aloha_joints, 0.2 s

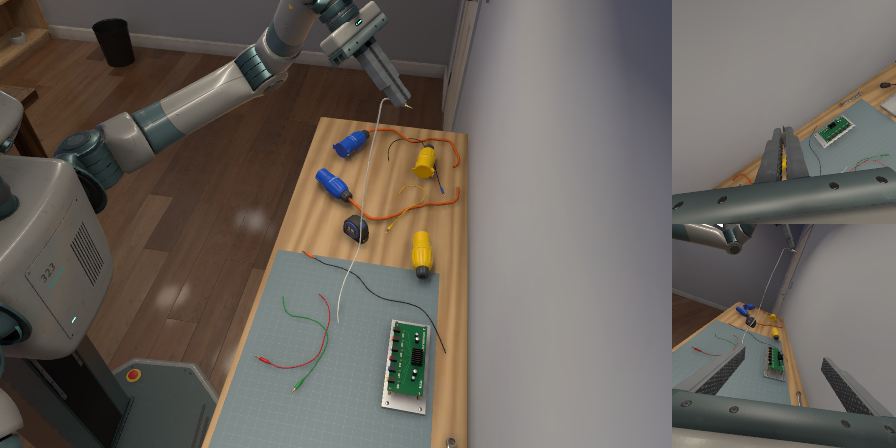R joints 40 43 -5 86 -65 82 -69, 666 -306 1072, 27 94 -18, 94 -22 25, 128. L joints 101 42 -46 88 -102 100 9, 713 282 1350, 65 -28 -70, -51 -85 -14, 7. Torso joints 664. Camera 654 -535 1852, -5 69 -72, 100 8 1
[1.769, 0.725, -0.802, 1.537, -1.772, 1.742, 0.149, 0.05, 0.693, 0.749, -0.081, 1.494, -1.128, 1.436, -1.200, 1.00, 0.664]

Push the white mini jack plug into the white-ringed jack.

[1.788, 0.716, -0.814, 1.475, -1.801, 1.737, 0.116, 0.00, 0.693, 0.749, -0.081, 1.495, -1.128, 1.437, -1.199, 1.00, 0.664]
